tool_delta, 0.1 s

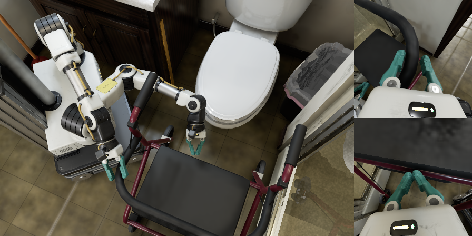R 25 1145 320, -3 58 -81, -100 -8 -2, 0. L -229 946 192, 27 53 -80, -94 34 -9, 32. Camera 1687, -4 93 38, 100 4 0

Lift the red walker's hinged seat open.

R500500500500500500501 L499500500501500501468
